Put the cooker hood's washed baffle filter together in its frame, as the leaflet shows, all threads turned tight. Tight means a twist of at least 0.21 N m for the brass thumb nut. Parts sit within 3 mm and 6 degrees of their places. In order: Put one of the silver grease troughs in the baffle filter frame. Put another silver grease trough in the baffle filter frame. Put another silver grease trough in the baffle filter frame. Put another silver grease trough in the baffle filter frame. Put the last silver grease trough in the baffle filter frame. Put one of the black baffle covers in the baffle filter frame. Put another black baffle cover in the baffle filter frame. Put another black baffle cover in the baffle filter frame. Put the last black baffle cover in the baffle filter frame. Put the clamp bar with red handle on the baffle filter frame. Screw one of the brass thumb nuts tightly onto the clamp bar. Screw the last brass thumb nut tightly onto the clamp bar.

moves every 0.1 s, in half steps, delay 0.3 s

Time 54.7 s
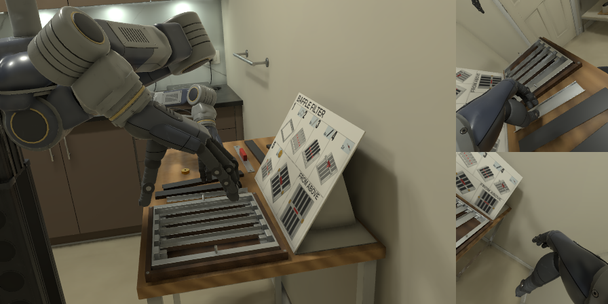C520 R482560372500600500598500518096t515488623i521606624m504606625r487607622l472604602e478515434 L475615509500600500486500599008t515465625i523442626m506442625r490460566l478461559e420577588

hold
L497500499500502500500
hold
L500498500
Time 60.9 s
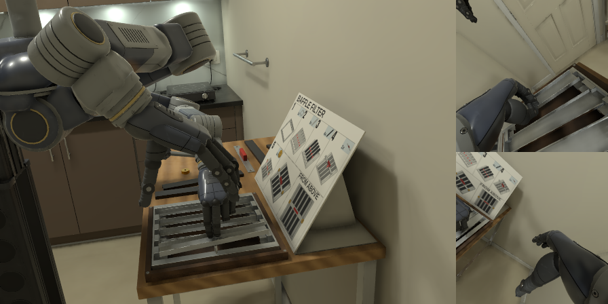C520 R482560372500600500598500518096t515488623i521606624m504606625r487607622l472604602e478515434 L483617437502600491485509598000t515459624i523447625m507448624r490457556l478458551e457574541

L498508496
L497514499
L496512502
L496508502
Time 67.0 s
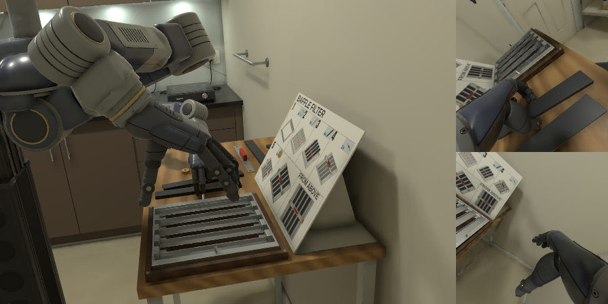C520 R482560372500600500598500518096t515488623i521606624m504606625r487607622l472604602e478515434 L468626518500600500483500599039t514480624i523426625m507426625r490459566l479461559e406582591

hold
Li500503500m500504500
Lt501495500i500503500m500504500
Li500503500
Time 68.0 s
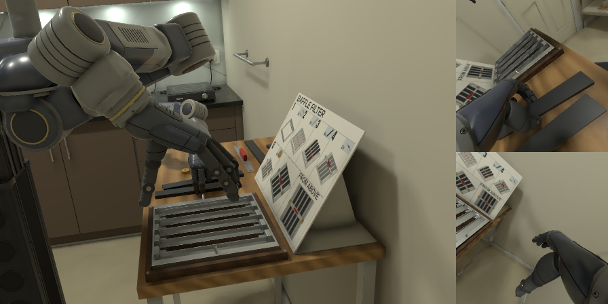C520 R482560372500600500598500518096t515488623i521606624m504606625r487607622l472604602e478515434 L468626518500600500483500599032t515479624i523432625m507432625r490459566l479461559e406582591

Lt501486497r500500497l501499497
hold
Lr500500497
L497500499r500499497l500500498
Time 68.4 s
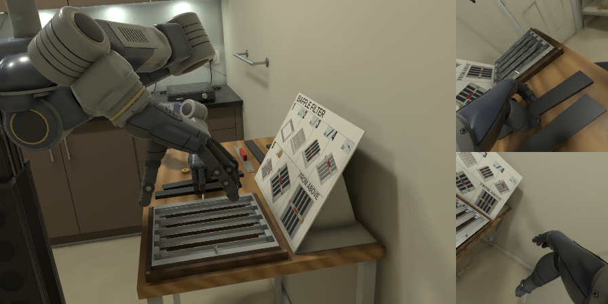C520 R482560372500600500598500518096t515488623i521606624m504606625r487607622l472604602e478515434 L468626518500600500483500599029t515477624i523432625m506432625r490459561l479461555e406582591

L497488499
L499470498e511482508
L499444494r500499498l500499498e523468511
L501426484502500499500
L506434457504500500500
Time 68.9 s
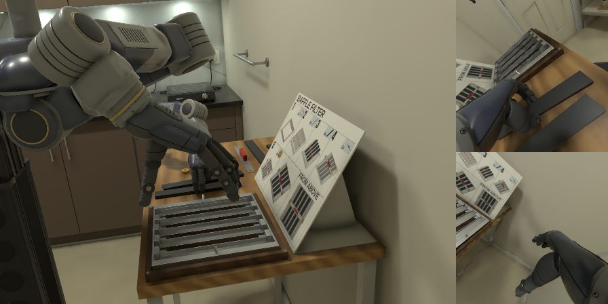C520 R482560372500600500598500518096t515488623i521606624m504606625r487607622l472604602e478515434 L468624518500600500483500599029t515476624i523432625m506432625r490459558l479460553e407580592

L512452428507500501500r499499499l500499499
L521472397510500502500e617464457
L526490374512500503500e632464433
L525500371512500503500e626470411
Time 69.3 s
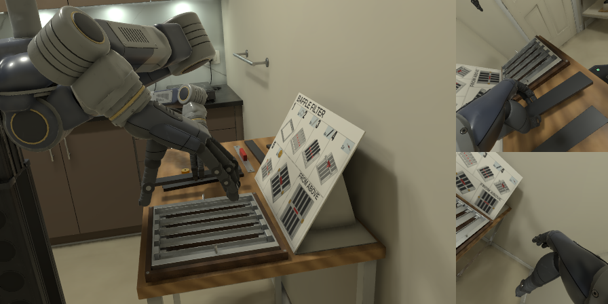C520 R481560372500600500598500518096t515488623i521606624m504606625r487607622l472604602e478515434 L469611512500600503483497599029t515476624i523432625m506432625r490458557l479459551e420573591

L523500381512500501500e605474405
L517500410508500498500e572482419
L509504440504500498500e540490445
L505520473502500499500
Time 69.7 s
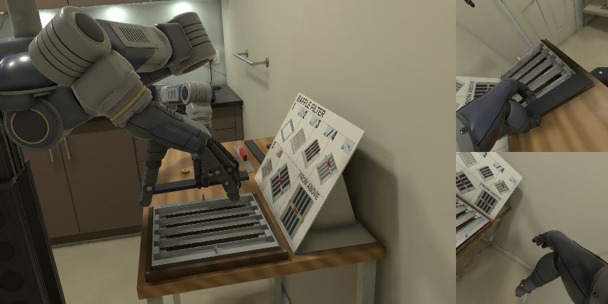C520 R482560372500600500598500518096t515488623i521606624m504606625r487607622l472604602e478515434 L474609485497599512484488598029t515476624i523432625m506432625r489457556l478458551e447565572

L499534494
L498534501
L499524503
L499512503t500487497i500507498
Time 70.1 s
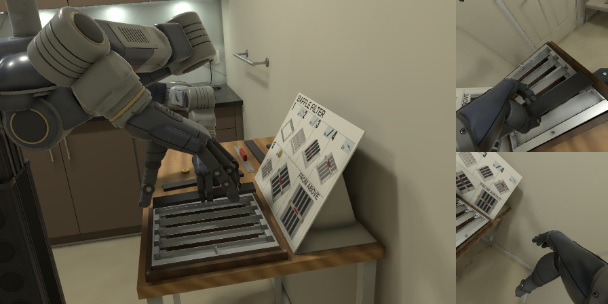C520 R482560372500600500598500518096t515488623i521606624m504606625r487607622l472604602e478515434 L477611474497599516484484597029t515476624i523432625m506432625r489457556l478458551e452566564

hold
hold
hold
hold
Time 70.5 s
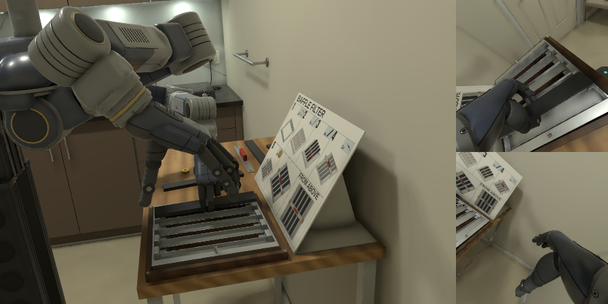C520 R482560372500600500598500518096t515488623i521606624m504606625r487607622l472604602e478515434 L477616474498599516484484597029t514476624i523432625m506432625r489457556l478458551e451568564

L496498502
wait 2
L496506502500496500500
L497514504499494503500
L499514503
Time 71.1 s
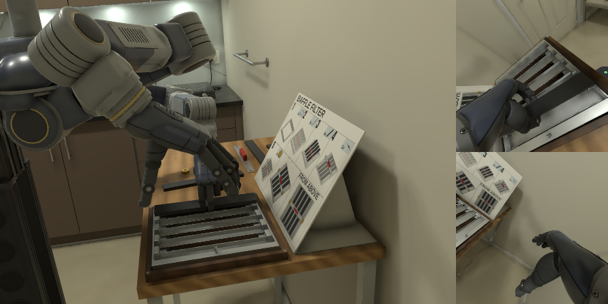C520 R482560372500600500598500518096t515488623i521606624m504606625r487607622l472604602e478515434 L477616474498599516484484597029t514476624i524432625m506432625r489457556l478458551e451568565

L499510503500498500500
L496506506
L495504509497500499500
L495506509488500497500
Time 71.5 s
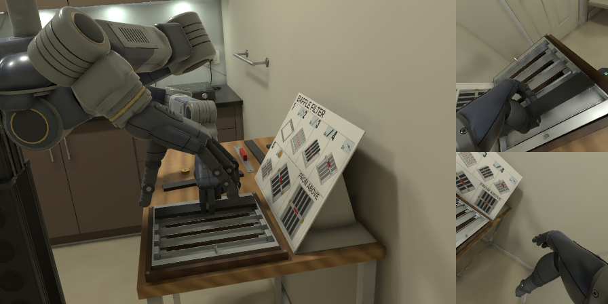C520 R482560372500600500598500518096t515488623i521606624m504606625r487607622l472604602e478515434 L476619474496599515481484597029t514476624i524432625m506432625r489457556l478458551e450570565

L497508508480500496500
L497508508480500496500e467526524
L497506504485500496500
Lt502487497m500507498
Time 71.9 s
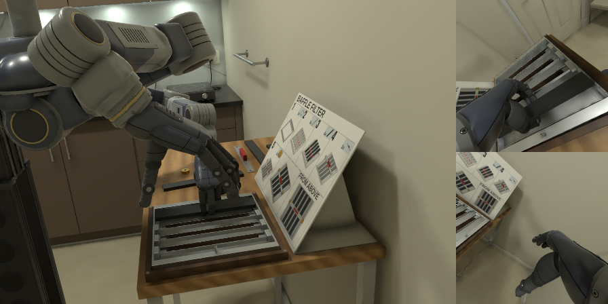C520 R482560372500600500598500518096t515488623i521606624m504606625r487607622l472604602e478515434 L476621476498600505480494598029t514476624i524432625m506432625r489457556l478458551e445574569

L498498501497500499500
hold
hold
L498500501t501490498i499505499m500505499
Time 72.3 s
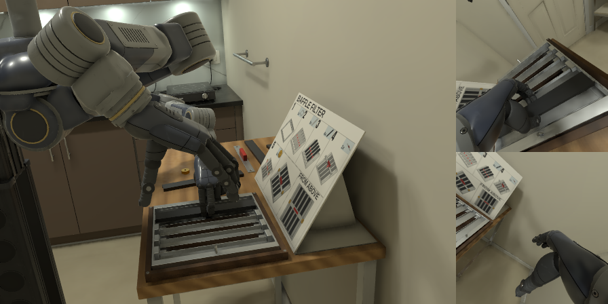C520 R482560372500600500598500518096t515488623i521606624m504606625r487607622l472604602e478515434 L476622476499600500480500598029t514476624i524432625m507432625r489457556l478458551e442576572

Lt500497500i500502500m500502500
Lt500501500i500499500m500499500
Lt500502500i500498500m500498500
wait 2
L496496502
L496486502
L498474501i500499500m500499500r500501501l500501501
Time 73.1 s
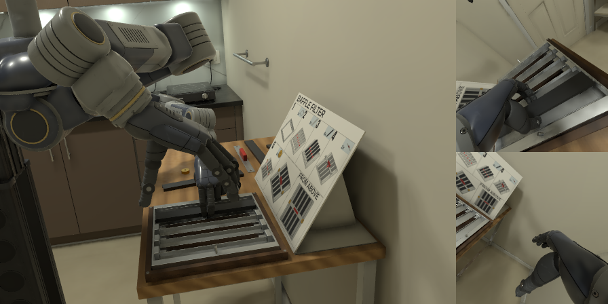C520 R482560372500600500598500518096t515488623i521606624m504606625r487607622l472604602e478515434 L476622476499600500480500598034t514479624i524430625m507430625r489457556l478458551e441577572

L498458505
L495448518i500499500r500500502l500501503
L492462544500498500500t501500500i500499500m499499500r500501506e482480533
L490482571500496500500i500499500l501501506
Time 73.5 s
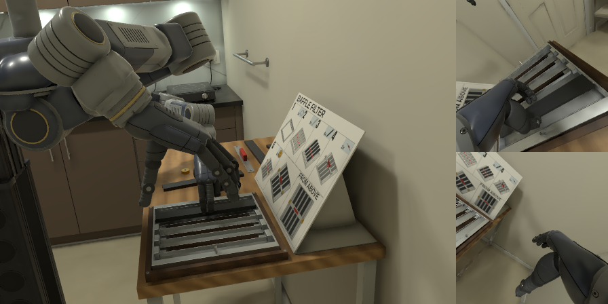C520 R482560372500600500598500518096t515488623i521606624m504606625r487607622l472604602e478515434 L476616476499600500481500598034t514479624i524429625m507429625r490458557l478459551e442574572

L488494599500494500500r500501503
L484498620500494500500r500500502e408506566
L483500630500494500500r500500502l500500502e399502562
L483500630500494500500e395502550
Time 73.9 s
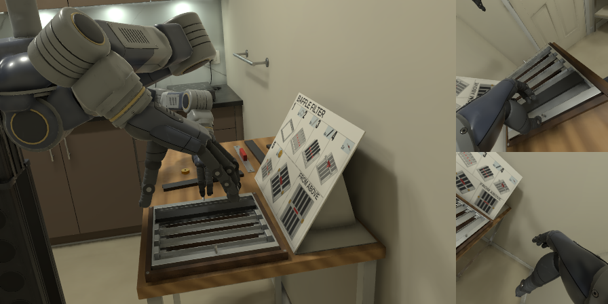C520 R482560372500600500598500518096t515488623i521606624m504606625r487607622l472604602e478515434 L475611491500600500478500597035t515479624i524428625m506428625r490459563l478460557e433573583

L484500625500494500500r500500502e402504536
L486500615503494501500l501500501e416502524
L488504590503496501500e441498515
L493508563500498500500r500501501e460498508
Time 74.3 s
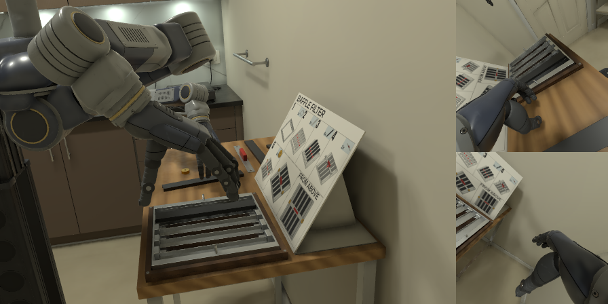C520 R481560372500600500598500518096t515488623i521606624m504606625r487607622l472604602e478515434 L472611520501600499473501596035t515479624i524428625m506428625r490459565l478461559e409574594

L497526535501498502500
L497540512
L499536503
L498524501
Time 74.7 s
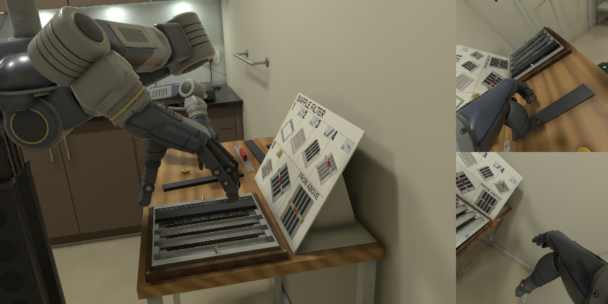C520 R482560372500600500598500518096t515488623i521606624m504606625r487607622l472604602e478515434 L470615535500600500470500595035t515479624i524428625m506428625r490460566l479461559e399575596

L497512499
hold
hold
hold
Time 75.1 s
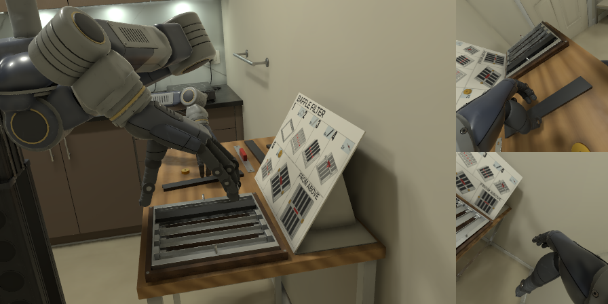C520 R482560372500600500598500518096t515488623i521606624m504606625r487607622l472604602e478515434 L470620535500600500470500595035t515479624i524428625m506428625r490460566l479461559e397578595

hold
hold
L499498498
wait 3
L497516499t500502500i500497500m500498500
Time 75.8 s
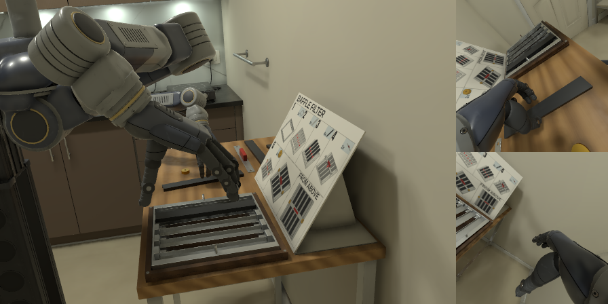C520 R482560372500600500598500518096t515488623i521606624m504606625r487607622l472604602e478515434 L470620535500600500470500595035t515479624i524428625m506428625r490460566l479461559e398578595

L497530499
L500530500i500498500
L500522500
L497512499
hold
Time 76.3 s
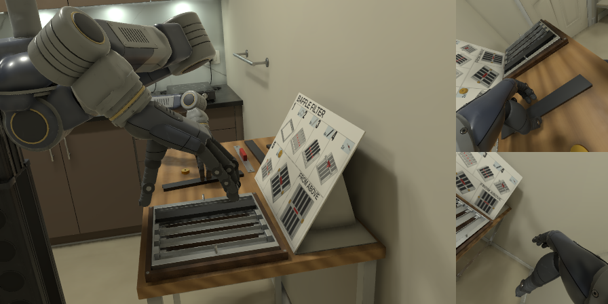C520 R482560372500600500598500518096t515488623i521606624m504606625r487607622l472604602e478515434 L470624535500600500470500595039t515480624i524426625m506426625r490460566l479461559e397580594

Lm500499500
hold
Lt500496500i500503500m500503500
Li500504500m500504500
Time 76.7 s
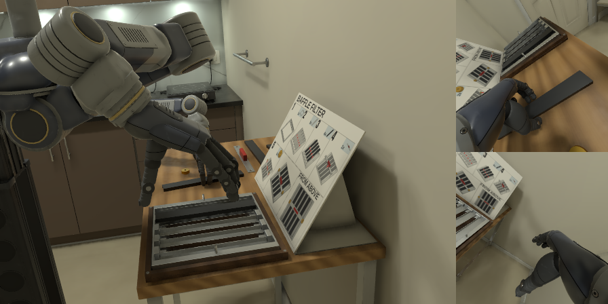C520 R482560372500600500598500518096t515488623i521606624m504606625r487607622l472604602e478515434 L470626535500600500470500595039t515481624i524426625m506426625r490460566l479461559e397581593

hold
Lt500496500i500504500m500504500
Lt500496500i500504500m500504500
Li500504500m500504500
Lt501500500i500504500m500499500
Lt500499500i499500500m501500500
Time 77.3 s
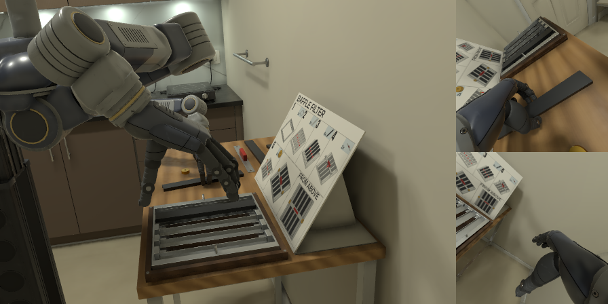C520 R482560372500600500598500518096t515488623i521606624m504606625r487607622l472604602e478515434 L470626535500600500470500595033t515479624i524430625m506431625r490460566l479461559e397581593

Lt501493499i499502499m500503499r500500499l500500499
Lt501487498i499504499m500506499r500500497l500500497
Lt502484497i499506499m500507498
Lm500506498r500500497
Lt501484497i500507499m500507498r500500497l501499498
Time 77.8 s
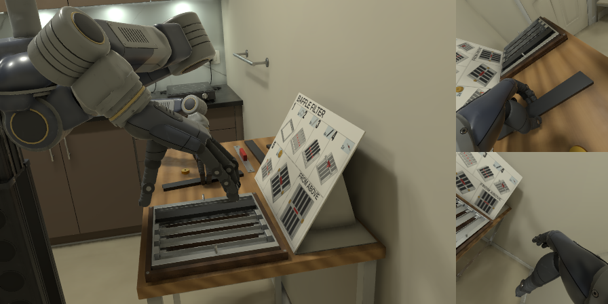C520 R482560372500600500598500518096t515488623i521606624m504606625r487607622l472604602e478515434 L470626535500600500470500595031t515478624i523432625m506432625r490460565l479461558e397581593

Ll501499498
Lr500500497l501499498
L497500499r500499497l500500498
L497488499
